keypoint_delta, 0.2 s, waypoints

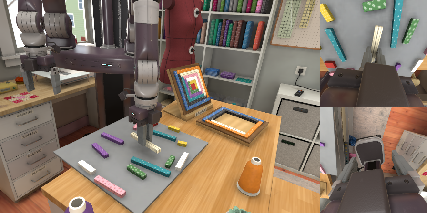R -412 269 703, 0 100 0, -99 0 15, 94. L -30 371 556, 0 100 0, -69 0 -73, 15. Base. Camera 1130, 2 41 91, 100 -5 0

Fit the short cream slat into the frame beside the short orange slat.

R500500500500501499500501499 L552482523516500511489499494 B500500500
